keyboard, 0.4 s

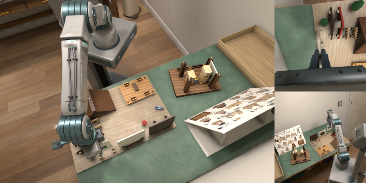R -191 650 135, 0 100 0, -40 0 92, 6. Base. Camera 841, -5 87 49, 100 6 0

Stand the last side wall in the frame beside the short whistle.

> d43 r73 w40 q5 x6
